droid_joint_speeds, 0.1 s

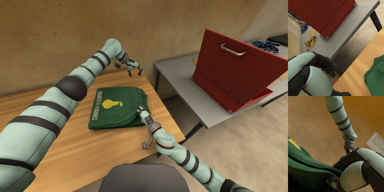R joints 11 19 -47 122 -28 -36 58, 416 30 97, 67 43 -61, 51 32 79, 3, tips 14 34 103, 18 49 105, 3 50 104. L joints 85 23 -44 35 115 -86 -28, 663 59 162, 0 0 -100, -29 96 0, 43, tips 12 -12 104, 18 -67 105, 3 -68 105. Torso joints 235. Base. Head 0 42. Camera 146 0 556, 64 0 -76, 0 -100 0

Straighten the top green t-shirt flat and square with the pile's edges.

[-0.14, -0.11, 0.04, 0.02, -0.32, 0.15, 0.02, 1.00, 0.000, 0.000, 0.000, 0.000, 0.000, 0.000, 0.000, 0.000, 0.000, -0.01, 0.01, 0.00, 0.02, 0.00, 0.00, 0.01, 0.46, 0.000, 0.000, 0.000, 0.000, 0.000, 0.000, 0.000, 0.000, 0.000, 0.000, 0.000, 0.000, 0.00, 0.00, 0.00]
